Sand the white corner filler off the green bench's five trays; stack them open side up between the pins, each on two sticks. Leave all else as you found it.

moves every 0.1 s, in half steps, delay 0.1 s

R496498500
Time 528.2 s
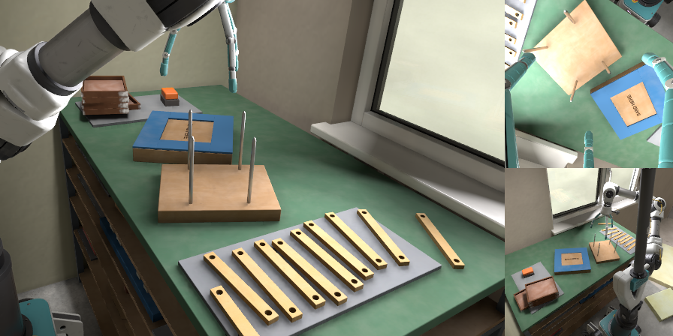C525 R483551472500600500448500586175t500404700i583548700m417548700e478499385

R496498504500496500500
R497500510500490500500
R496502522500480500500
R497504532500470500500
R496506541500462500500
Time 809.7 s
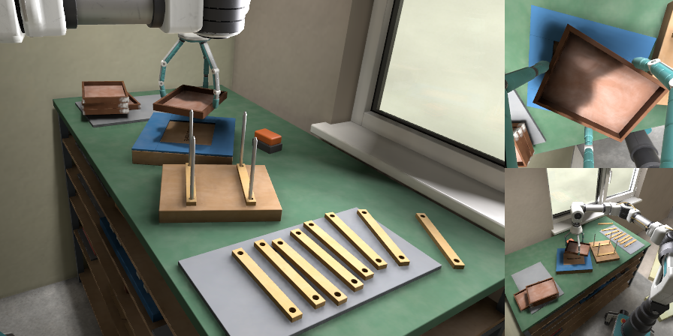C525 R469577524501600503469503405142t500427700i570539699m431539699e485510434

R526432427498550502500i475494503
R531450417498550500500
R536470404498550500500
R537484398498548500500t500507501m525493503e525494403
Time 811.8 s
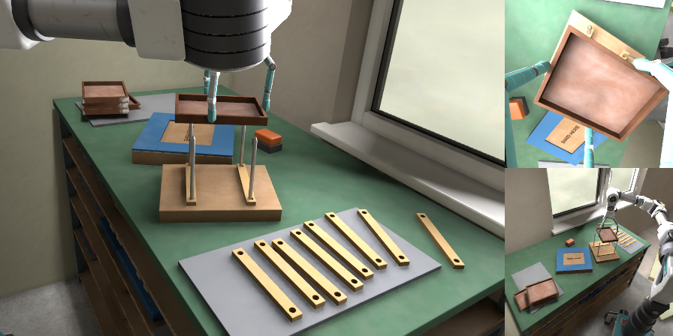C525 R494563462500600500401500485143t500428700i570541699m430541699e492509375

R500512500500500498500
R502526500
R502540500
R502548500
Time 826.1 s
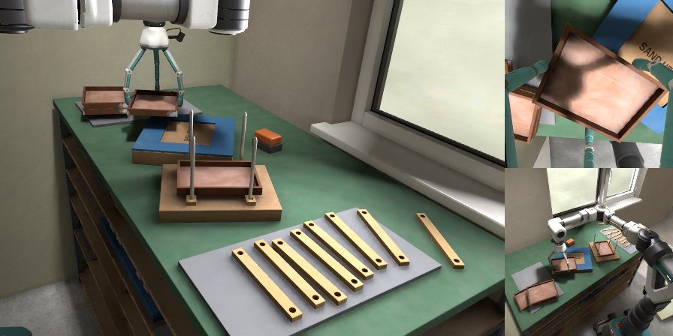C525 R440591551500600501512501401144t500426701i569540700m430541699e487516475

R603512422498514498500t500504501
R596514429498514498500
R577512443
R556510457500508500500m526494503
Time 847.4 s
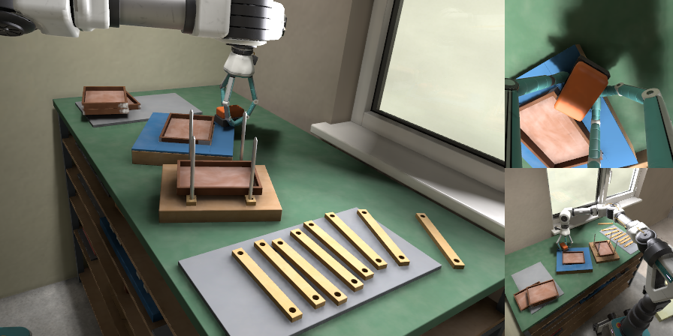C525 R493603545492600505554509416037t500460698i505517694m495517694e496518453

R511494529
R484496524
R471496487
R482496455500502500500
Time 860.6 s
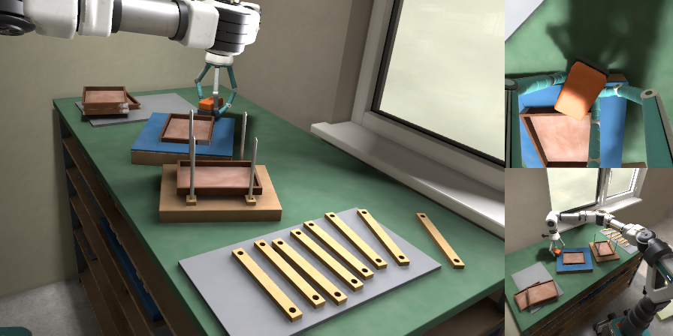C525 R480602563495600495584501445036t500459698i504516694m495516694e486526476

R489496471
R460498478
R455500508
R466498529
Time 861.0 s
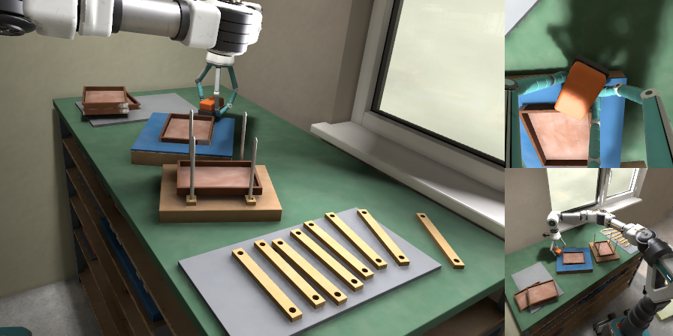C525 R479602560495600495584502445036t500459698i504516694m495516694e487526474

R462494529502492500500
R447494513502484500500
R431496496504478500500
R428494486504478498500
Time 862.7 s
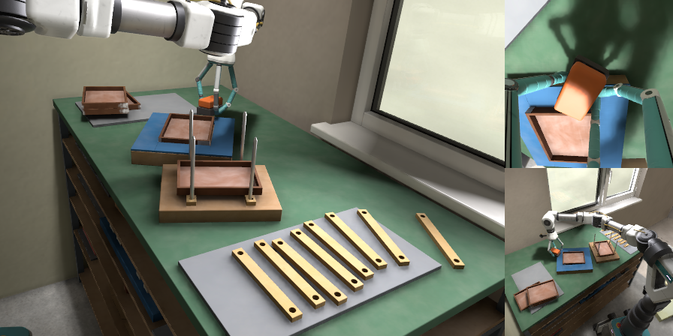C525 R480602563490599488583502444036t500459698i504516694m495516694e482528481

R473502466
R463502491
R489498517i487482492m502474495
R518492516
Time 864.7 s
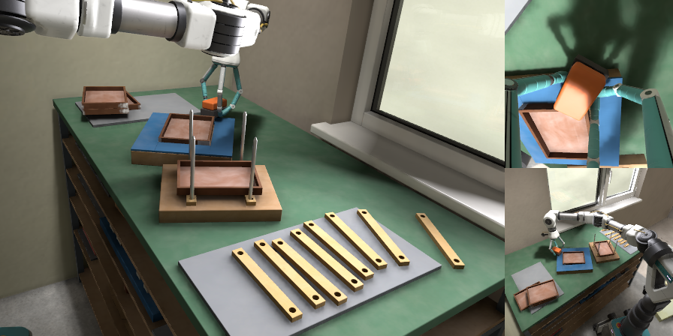C525 R482602560490599488582501442036t500458698i504515694m495515694e484528479

R489498515i490483493m504474494
R518492516
R528490497
R506494477m505473492
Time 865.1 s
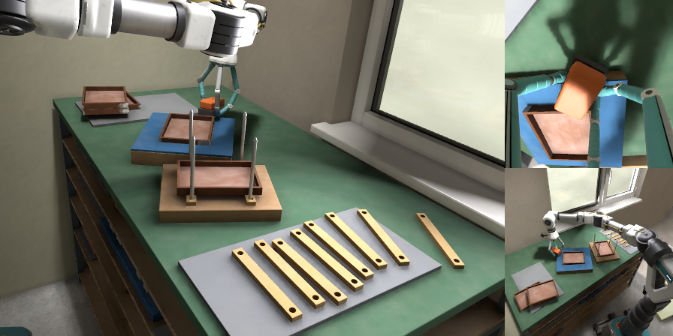C525 R481602562490599488582501442036t500458698i505515694m495515695e483528480

R471500472
R465502493
R491498517m503474494
R518492518
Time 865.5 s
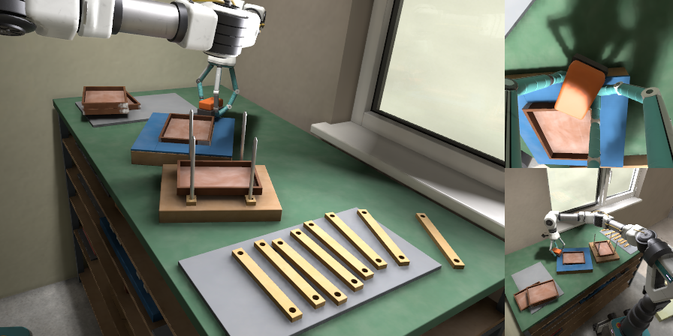C525 R479603560490599488582501443036t500458699i505514693m496515694e485528478

R528490497
R506496477m506473493
R471502472
R465502491
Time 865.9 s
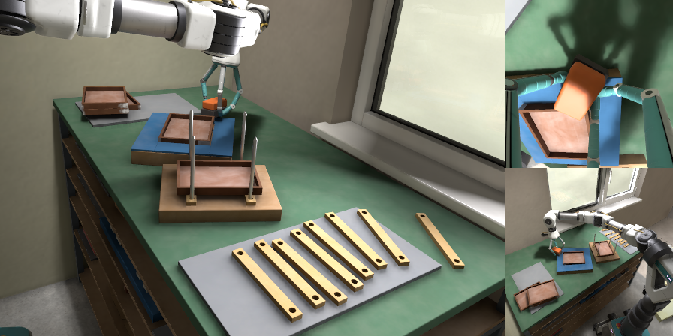C525 R482602560490599488582501442036t500458698i504515693m495515694e484528479

R489498517
R518492518m502473494
R528490497
R506496477i492483494m506472493
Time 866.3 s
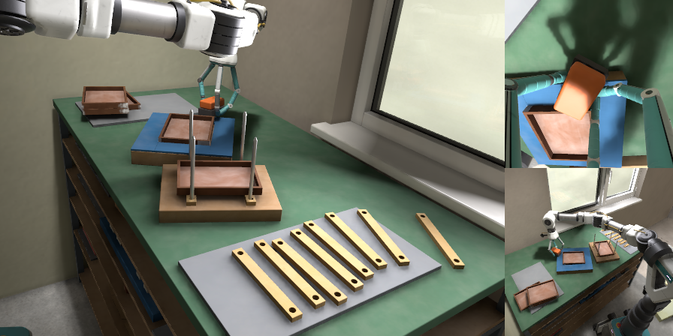C525 R481602562490599488582501442036t500458698i504515693m495515694e483528480

R471502472
R465502491e500500500
R489498517m503473494
R518492518
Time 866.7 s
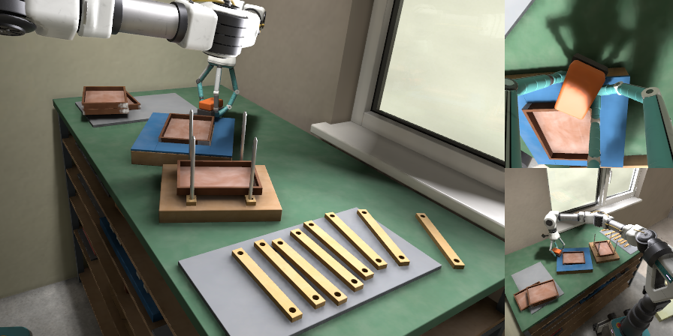C525 R479603560490599488582501443036t500458699i506514694m497515694e484528478

R528490497
R508496477m505472492
R471502472
R465500491
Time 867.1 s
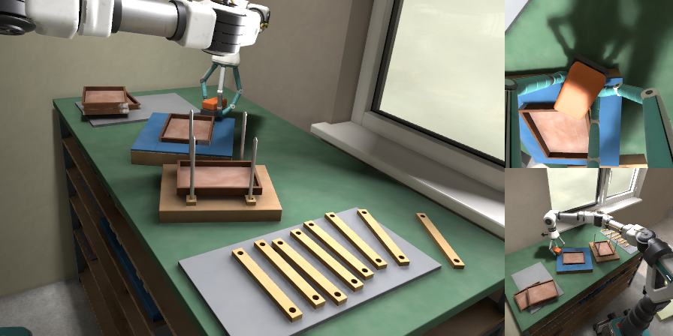C525 R482602560490599488582501442036t500458699i505515693m496515694e484527479

R489496517m503473494
R518490516
R528490497
R506496477i492483495m506472493
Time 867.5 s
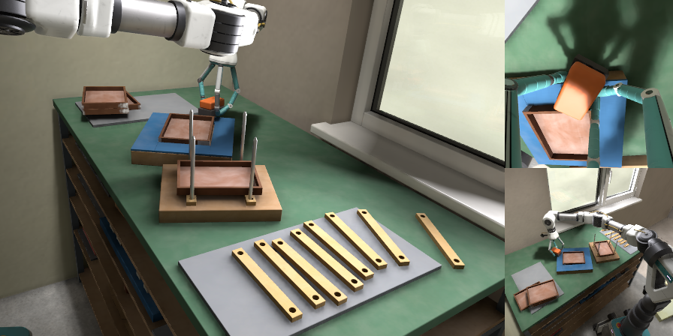C525 R481602562490599488582501442036t500458698i504515693m495515694e483527480

R469502473
R465502491
R491498517i490484494m502472494
R520492516
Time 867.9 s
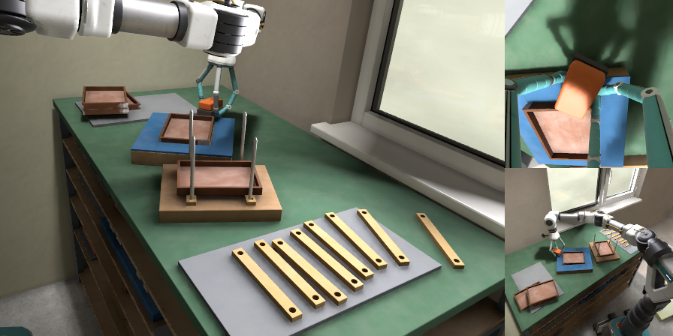C525 R479602560490599488582501443036t500458699i506514694m497515694e485527478

R528490499m505471492
R508496479
R473502472
R457502492
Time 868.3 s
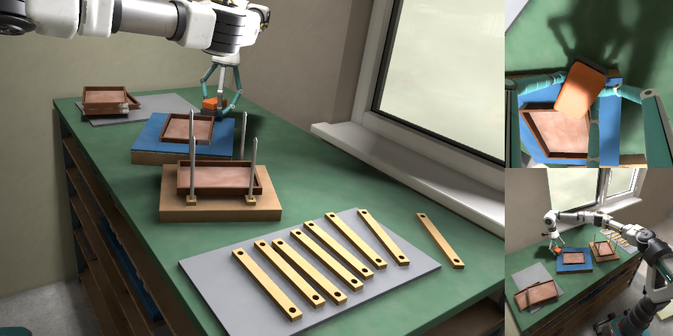C525 R482602560490599488582501442036t500458699i504514694m495515694e484527479

R459500518
R460496528502496500500m503472493
R452492520508486497500
R436494504514478495500
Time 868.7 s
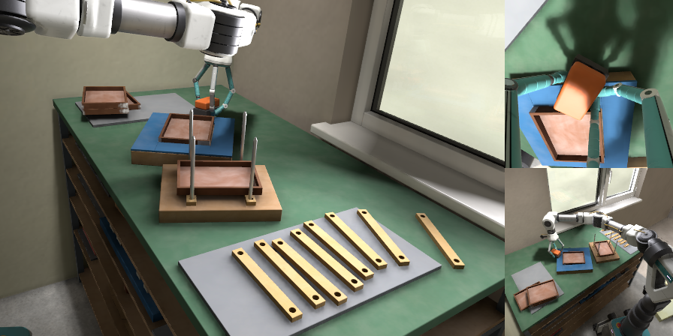C525 R476603563491599488582501443036t500458698i504515694m494515694e483528480

R425492489517472492500i494483495m507471492
R434494486513476493500
R457496490
R479496494504494498500
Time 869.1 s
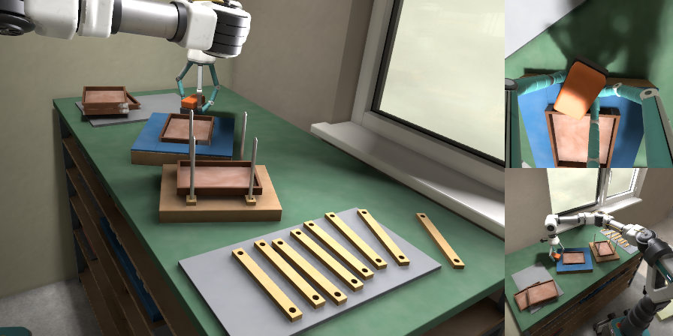C525 R465602562496600495590502455036t500458698i504515694m494515694e485528478

hold
R498496496
R498496498500500502500
hold
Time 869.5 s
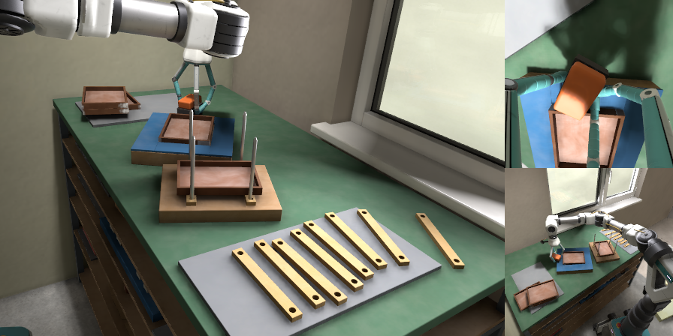C525 R464602562497600496590502457036t500458698i504515694m494515694e485528477

hold
R534496501494508503500
R569494506488518505500
R599494511483526508500
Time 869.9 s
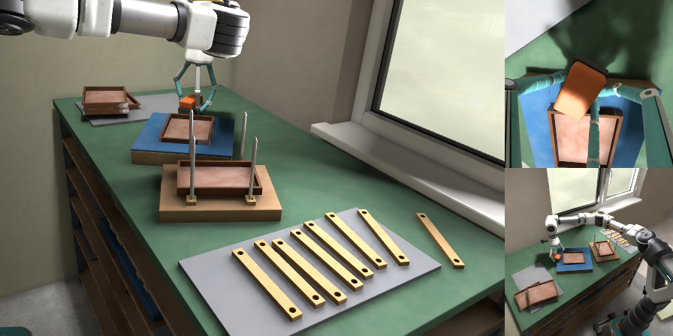C525 R467602562495600495589502455036t500458698i504515694m494515694e485528477

R601496507483526510500
R577496485487520507500
R541494466
R493498463i495484495m508472491
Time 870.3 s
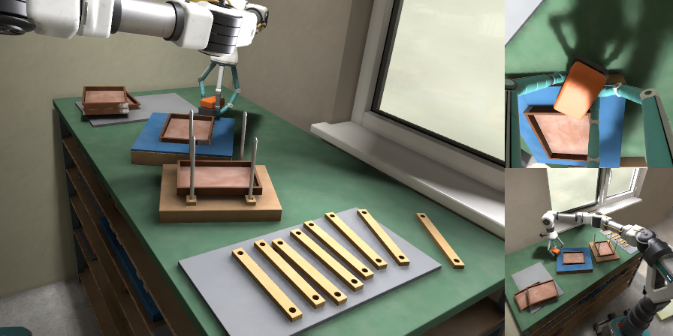C525 R481602562489598486582502443036t500458698i504515694m494515694e482528482

R460502476
R472500504
R506494522i491484495m503472493
R527490510
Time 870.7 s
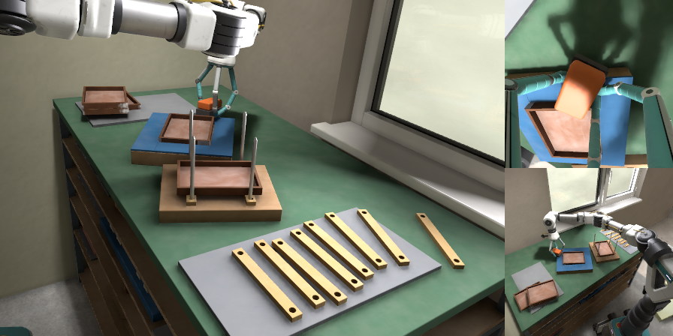C525 R479602560489598486582501443036t500458698i506515694m496515694e484528479

R521492486
R488500473
R460504478
R456502506
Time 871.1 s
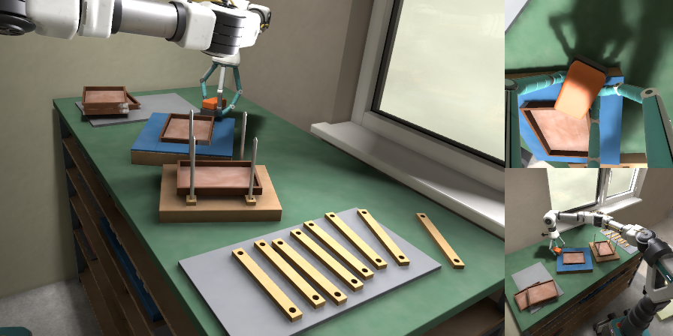C525 R481602560489598487582502442036t500458699i506514694m497515694e483528479

R466498527500498498500
R462492525506490495500
R445492513513482493500
R427494494517476490500
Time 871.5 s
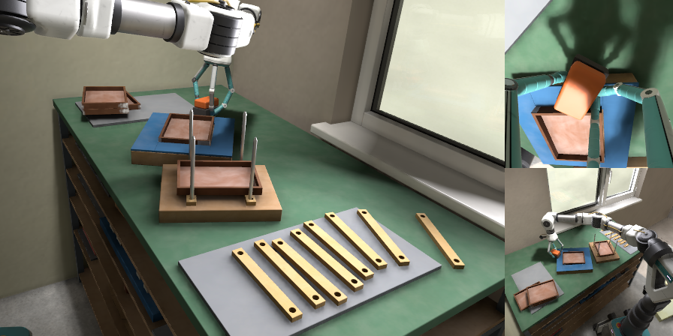C525 R475602563490599488583501445036t500458698i505515694m495515694e482529482

R424494485519474492500
R443496487514480495500
R467496493
hold
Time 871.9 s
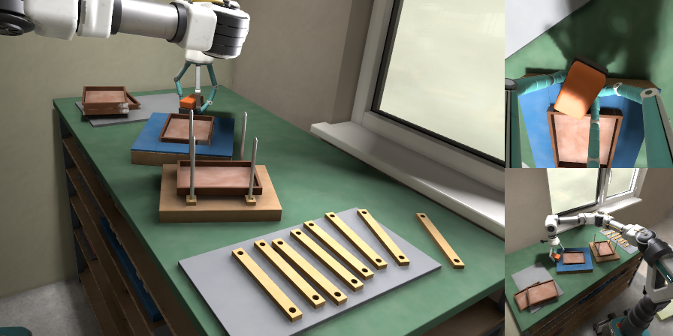C525 R465602562496600496590502456036t500458698i505515694m495515694e485528477

hold
hold
R526496500494510505500
R554496503487520507500i494484495m506471492
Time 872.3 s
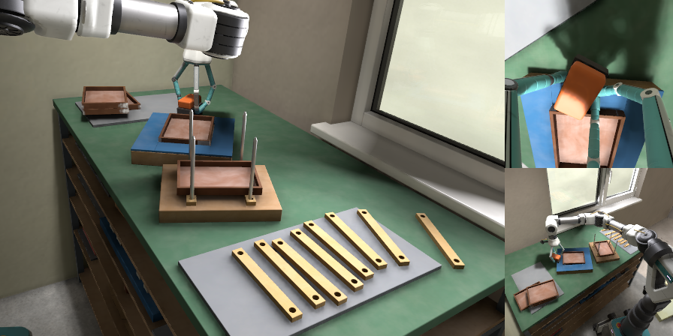C525 R464602562496600496590502457036t500458698i505515694m495515694e485528477

R577494505483526510500
R581496503483528510500
R563494486489520507500
R536494471
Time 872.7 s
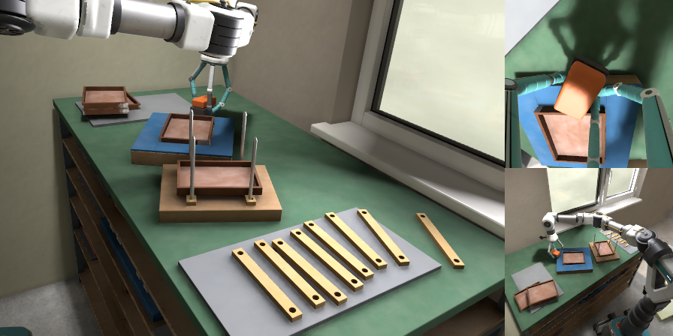C525 R475602563489599488583502444036t500458698i505515694m495515694e482529481

R499498466
R474504476
R476502504
R488498525500498498500
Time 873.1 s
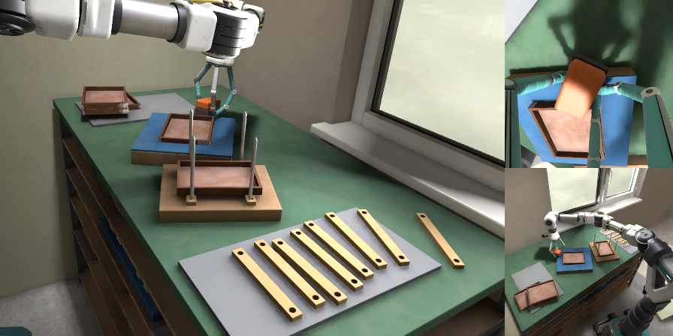C525 R476602560488599487581502442036t500458699i507514694m497515694e484528478

R478492526506490495500
R453492514511482493500e498496504
R431494496517474490500e514492481
R426494487517472490500
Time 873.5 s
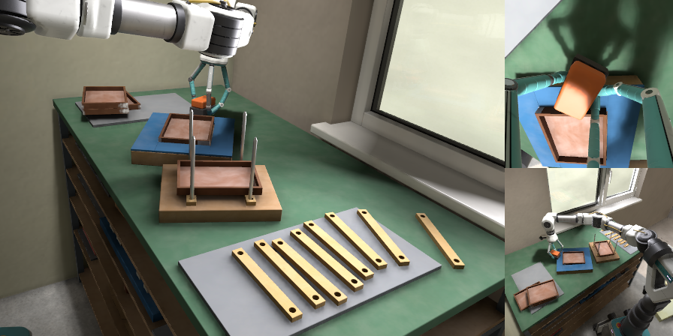C525 R472602563492599490585502447036t500458699i505515694m495515694e482529481

R443494487513480493500
hold
hold
hold
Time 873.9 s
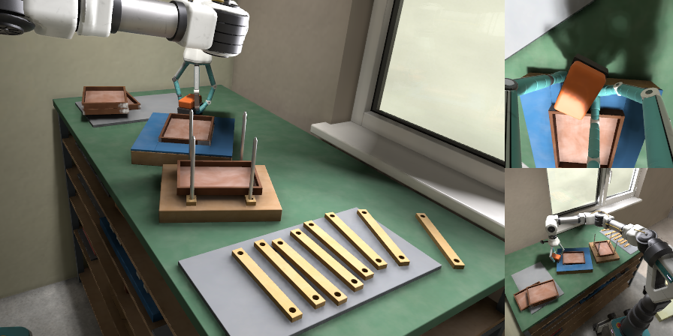C525 R464602562497600496590501457036t500458699i505515694m495515694e485527477

Ri494485496m505470492
hold
R498496498500496500500
R496496502500490502500
R495496507500480502500
R491496511500470502500
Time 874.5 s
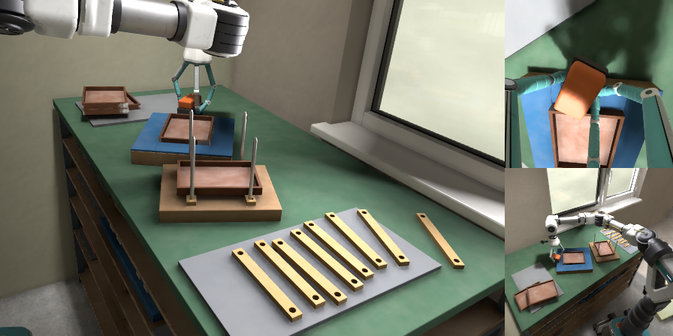C525 R464602562496600496591502459036t500458699i505515694m495515694e485527477

R489496513500462502500
R487498515500456502500
R487498517500454502500
R486496519500452502500
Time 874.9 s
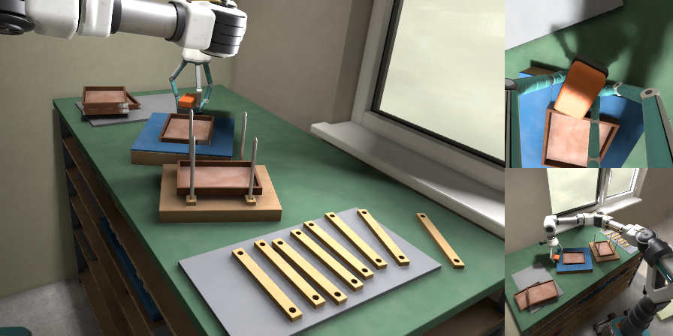C525 R463602565496600495597503477036t500458699i505515694m495515694e483528480

R486496519502452502500
R487494517502452502500
R487496517500452502500
R487496517500452502500
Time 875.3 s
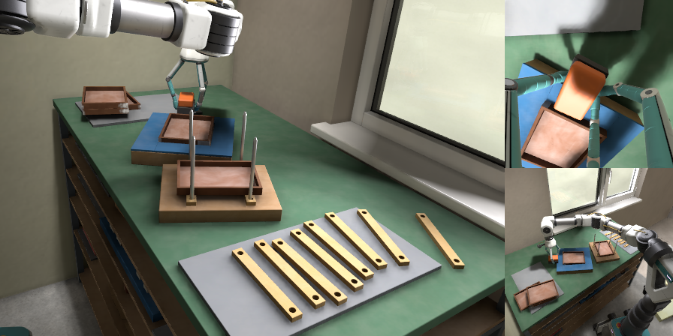C525 R461602568496600494600504504036t500458699i505515694m495515694e480529484

R485498517500452502500
R487496517500454502500
R489496513500462502500
R491496509500470502500
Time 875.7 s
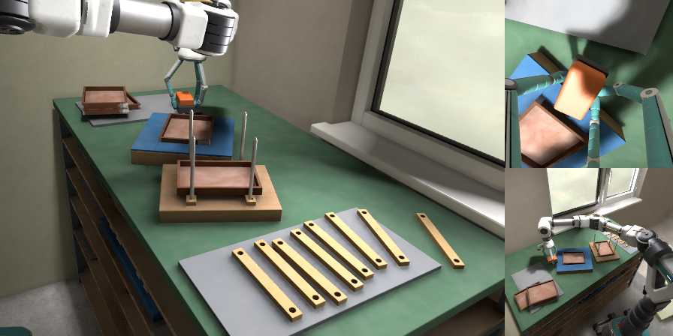C525 R459602571496600493595506531036t500458699i505515694m495515694e477529488

R494496505500480502500
R496496500
hold
hold
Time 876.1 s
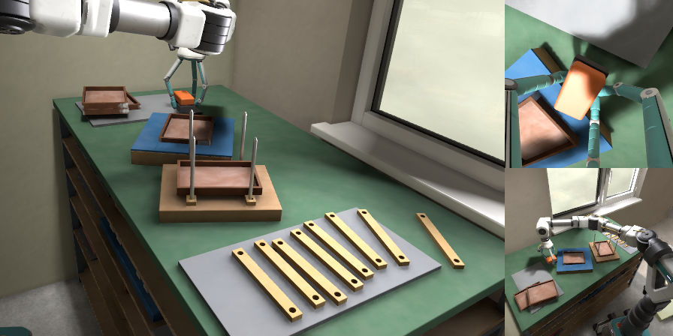C525 R458602573496600492590507544036t500458699i505515694m495515694e476529490

hold
R474496478487492493500
R452494460477486488500
R447494445477486488500
R467494441
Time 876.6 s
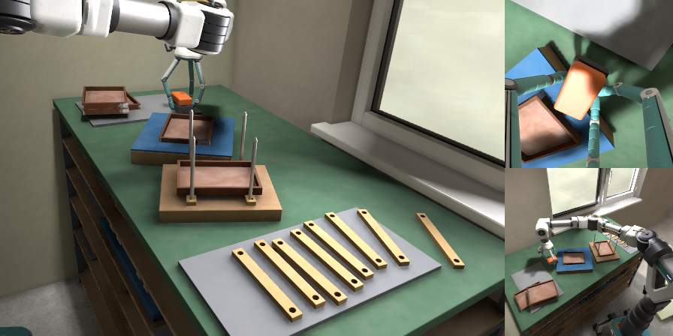C525 R455602570499599487588507547036t500458699i505515694m495515694e474529491

R510500451
R542504472
R527500506
R492496525
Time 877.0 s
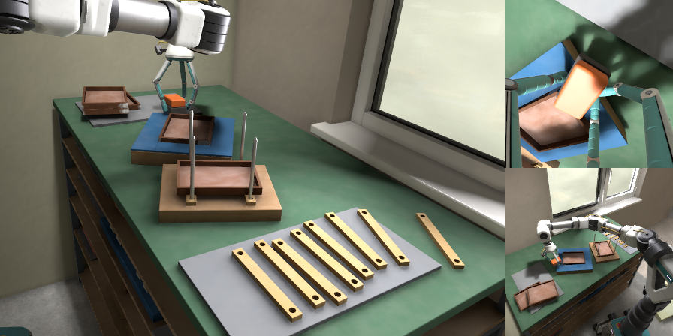C525 R454602563503598482587507549036t500458698i505515694m495515694e476529489

R469490511500498500500
R471492487
R507498471
R536502477
